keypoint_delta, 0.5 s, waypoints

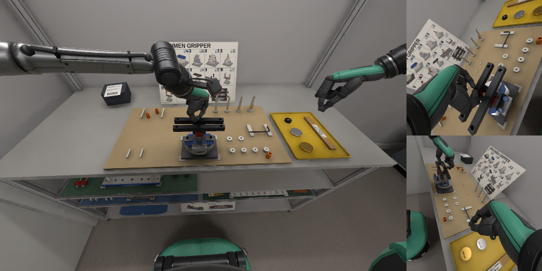R 376 253 349, -23 94 -25, -73 0 68, 0, tips 10 44 125, 21 49 124, 6 44 71, -10 41 64, -22 39 57. L -13 307 353, -4 100 -5, -51 -7 -86, 0, tips 18 -36 107, 19 -55 108, 6 -45 62, -10 -43 56, -22 -42 51. Base. Head -3 40. Camera 458, 1 74 67, 100 -1 0

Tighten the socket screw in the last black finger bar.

R502501500502499498496499504t502500500i501500500m500500500r500500500l501500499 L506502499494501502498501499t503477485i506522480m500501501r500501500l501500500 B500500500
